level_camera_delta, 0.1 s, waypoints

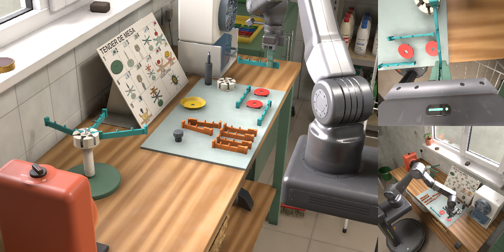R 300 734 1789, 0 100 0, 36 0 93, 5. Base. Camera 859, 0 49 87, 100 -1 0

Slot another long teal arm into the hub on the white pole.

R447478448500501500495 B499499500
